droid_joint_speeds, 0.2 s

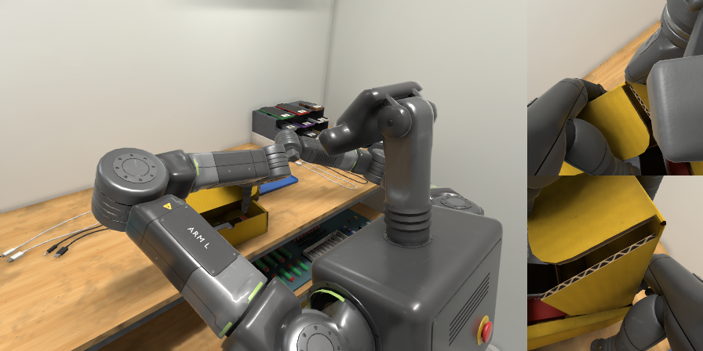R joints 96 38 -70 100 75 -59 15, 595 -58 869, 12 13 -98, 68 72 18, 75, tips 15 1 124, 22 90 126, 4 93 125, -12 93 122, -28 94 108. L joints 132 18 -101 114 61 -87 103, 535 6 928, 27 2 -96, -96 -8 -27, 84, tips 15 1 125, 21 -96 126, 4 -98 125, -13 -99 121, -28 -96 106. Torso joints 135. Base. Camera -66 422 1384, 67 -58 -47, -65 -76 3

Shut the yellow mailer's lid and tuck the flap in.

[0.00, 0.00, 0.00, 0.01, 0.00, 0.00, 0.00, 0.24, 0.000, 0.000, 0.000, 0.000, 0.000, 0.000, 0.000, 0.000, 0.000, 0.000, 0.000, 0.000, 0.000, 0.000, 0.000, 0.07, -0.02, -0.08, 0.33, -0.34, -0.16, 0.32, 0.32, 0.000, -0.017, 0.000, 0.000, 0.011, 0.000, 0.001, 0.013, 0.002, 0.000, 0.000, 0.000, 0.001, -0.009, -0.007, 0.000, 0.000, 0.000, 0.00]
